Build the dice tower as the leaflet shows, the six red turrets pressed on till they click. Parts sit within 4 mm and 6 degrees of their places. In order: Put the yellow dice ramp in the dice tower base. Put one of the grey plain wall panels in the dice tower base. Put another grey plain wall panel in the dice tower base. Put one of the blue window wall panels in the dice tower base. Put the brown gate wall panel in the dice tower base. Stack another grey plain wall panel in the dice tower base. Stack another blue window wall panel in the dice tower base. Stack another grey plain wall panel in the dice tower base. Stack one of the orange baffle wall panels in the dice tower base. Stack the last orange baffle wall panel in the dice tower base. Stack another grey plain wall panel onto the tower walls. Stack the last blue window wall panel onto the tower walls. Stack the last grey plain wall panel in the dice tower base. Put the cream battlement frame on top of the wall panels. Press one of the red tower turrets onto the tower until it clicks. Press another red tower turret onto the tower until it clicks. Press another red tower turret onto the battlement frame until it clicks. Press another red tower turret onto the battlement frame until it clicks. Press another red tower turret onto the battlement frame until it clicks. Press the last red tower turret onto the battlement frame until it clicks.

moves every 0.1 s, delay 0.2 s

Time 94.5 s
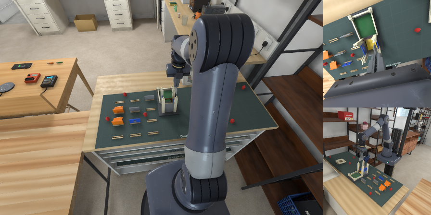C553 R519631384500600501599500512003e526532311

R501511499
R501507499
hold
hold
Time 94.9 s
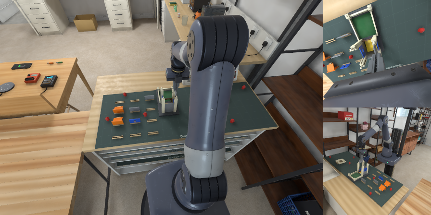C553 R519637384500600501599500512003e526533313

hold
R500504499
R500511499
R500521499
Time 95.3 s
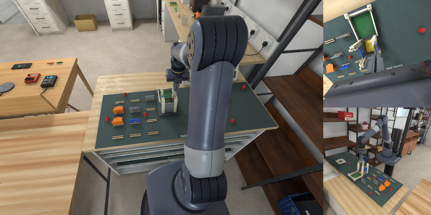C553 R519638384500600501599500512003e526533314

R501529499
R501531499
R501529499
R501522499
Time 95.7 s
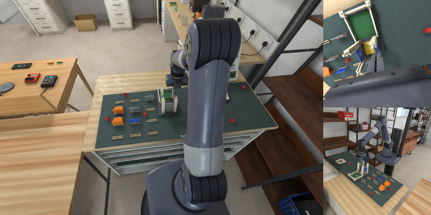C553 R519648384500600501599500512003e526536318

R501515499
R501509499
R500505500
hold
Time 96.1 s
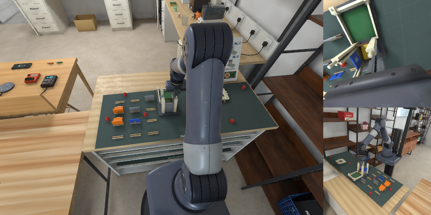C553 R519657384500600501599500512003e525540323

hold
R501502499500500500515
hold
R500501500
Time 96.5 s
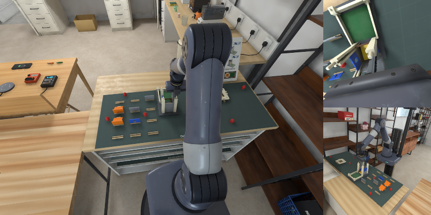C553 R519657385500600501599500512003e525541324

hold
hold
hold
R501492499
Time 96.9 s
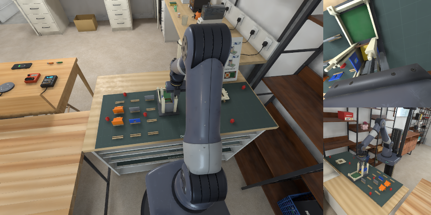C553 R519658385500600501599500512018e525541324

R501483499
R500470499
R499461499
R494463497
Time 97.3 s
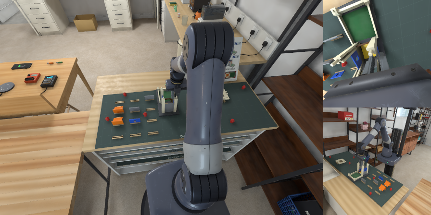C553 R519653384500600501599500512018e525539322

R486470494500502500500
R470480489500508500500
R457488483499515500500
R450496480499524500500
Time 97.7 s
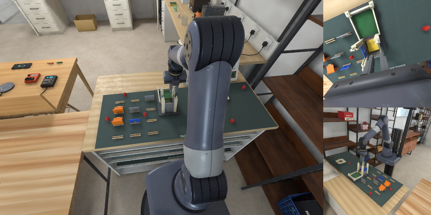C553 R514639383500600501600500509018e525534314

R449501480500532500495
R449504480500536500500
R448507479500538500500
R448510480500538501500
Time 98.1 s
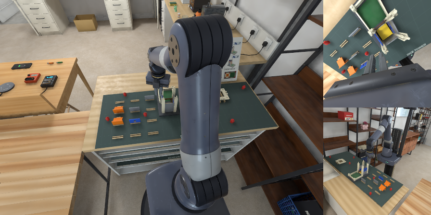C553 R493637374500600501595500470013e517532309

R449511480500538501500
R449513480500538500500
R450515480500537500500
R451517481500535501500
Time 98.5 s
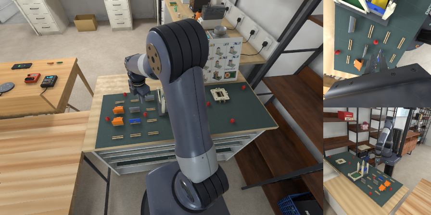C553 R470642366500600500565500424013e507534308

R452519482500532501500
R453522482500524501500
R458524483500514500500
R469523487
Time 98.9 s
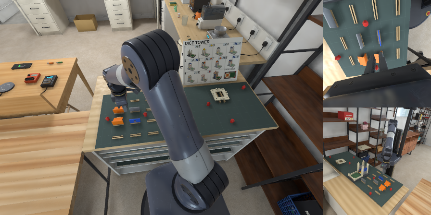C553 R448650358500600500521500402013e495539309

R480521491
R490515495500500501500
R497508499
hold
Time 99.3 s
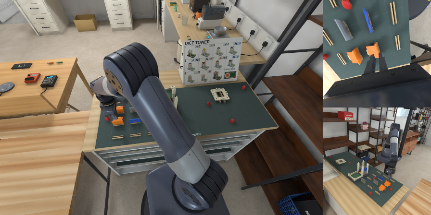C553 R436660353501600500513500401013e484546310

hold
hold
R501499499
hold
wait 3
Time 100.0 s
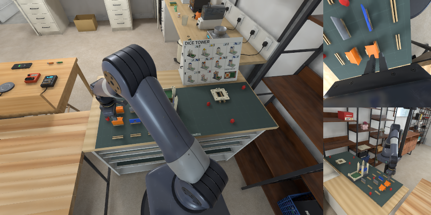C553 R435661353500600500513500401013e482548311

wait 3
R501506499
R501513499
R501517499501500500500
R502518499
R501513499
R501509500
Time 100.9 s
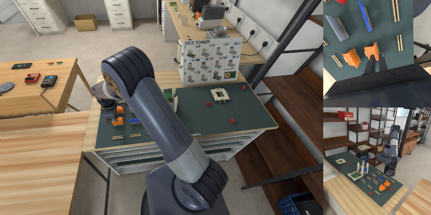C553 R435666353500600500513500401013e481550312

R501503500
hold
hold
R501499499
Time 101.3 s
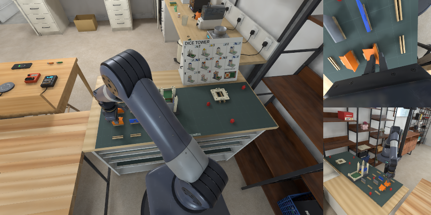C553 R435670353500600501513501401013e479552313

R501496499
hold
hold
R502499500500500500487
hold
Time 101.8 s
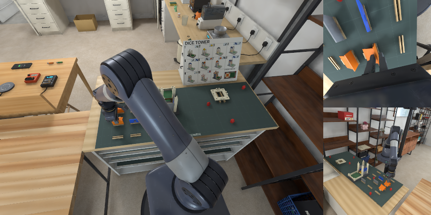C553 R435669352500600501513501401013e480551313

hold
hold
hold
hold
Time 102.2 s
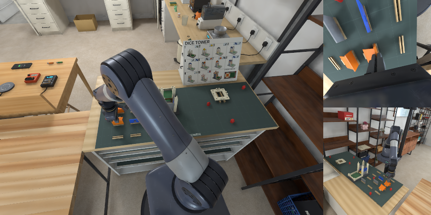C553 R435669352500600501513501401003e480551313

R501492500
R502483501
R511472505500496500500
R520465510500489500500
R526465513500477500500
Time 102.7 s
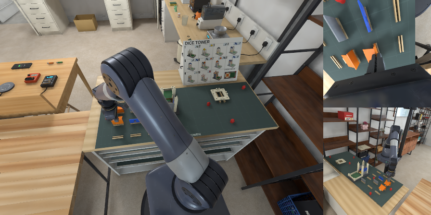C553 R436666353500600501513501401003e481550312

R528472513500467500500
R526477513500462500500
R524481512499461500500
R523483512500461499500
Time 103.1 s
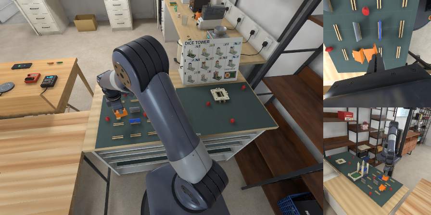C553 R445653358500600501543501410003e491542310

R523484512500461500500
R523485511500461500500
R524485511500460500500
R524485512500460500500
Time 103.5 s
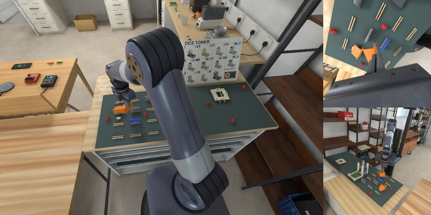C553 R455645363500600501586501449003e498538309

R524486513500461500500
R524486512500461499500
R524487512500461499500
R525487512500460500500
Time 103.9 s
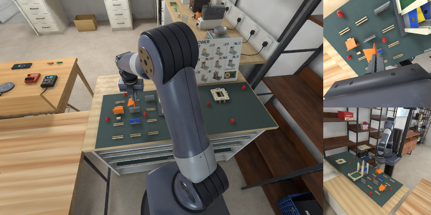C553 R465639369500600501600500506003e504535309

R525488513500460500500
R524488512500461500500
R524488512500461500500
R525488513500461500500
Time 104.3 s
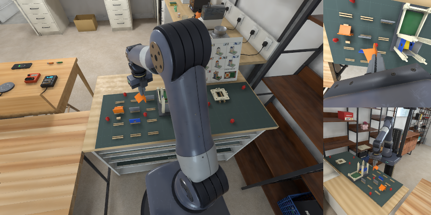C553 R475634374500600501580500560003e509534309

R526489513500460500500
R529490514500461500500
R533489516500463500500
R538490519500472500500
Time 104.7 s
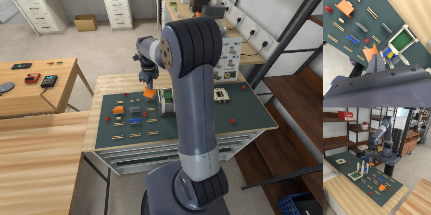C553 R486629380500600501534500594003e514533310

R541493521501481499500
R536500518501490499500
R526505513500497500500
R514508507
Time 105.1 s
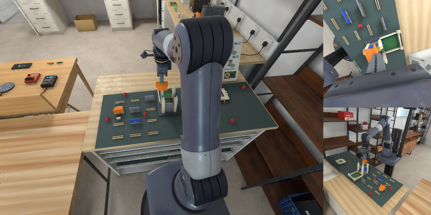C553 R502625388500600501491499600003e520534313

R506507502
R501503499
hold
hold
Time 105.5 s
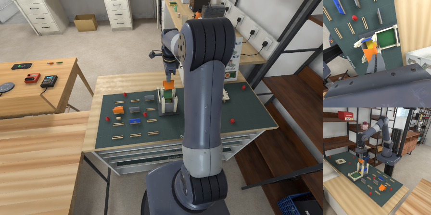C553 R509628392500600500489500599003e522535316

hold
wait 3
R500505499501500500500
R500511499502500501500
R501514498
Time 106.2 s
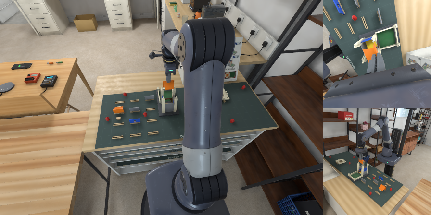C553 R509628392500600501489499599003e522535316

R501514498
R501511499
R500507499
hold
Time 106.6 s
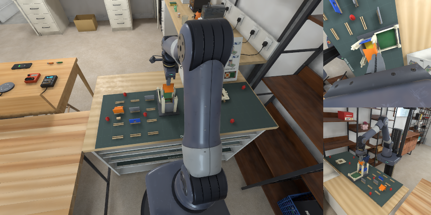C553 R509634392499600502489498599003e522536318

hold
R501499500
hold
R501500499
R501505499
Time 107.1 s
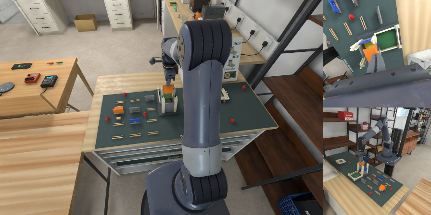C553 R509636392499600502489498599003e522537318

R501511499
R500520499
R500528499
R501531499
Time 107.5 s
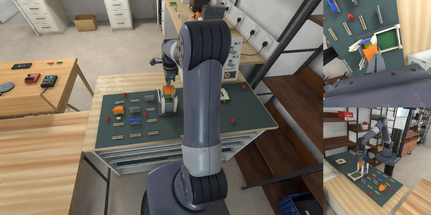C553 R509638392499600502489498599003e522538319

R501530499
R501522499
R500514499
R501509499
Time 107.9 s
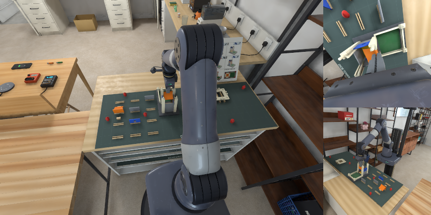C553 R509651392499600502489498599003e521542325

R501505499
R501502499
hold
hold
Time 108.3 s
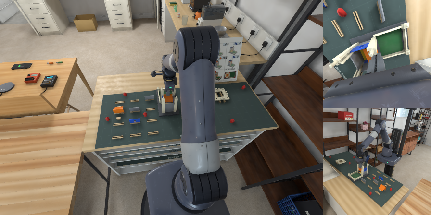C553 R509656392499600502489497599003e520544327

R500502499500500500510
hold
hold
hold
hold
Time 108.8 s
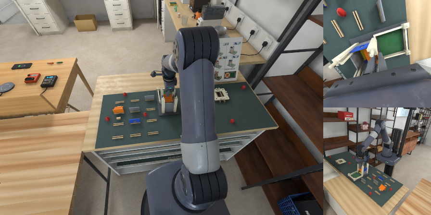C553 R509656392499600502489497599013e520544327

hold
R501492499
R501483499
R501470500
R499463499
R491465497
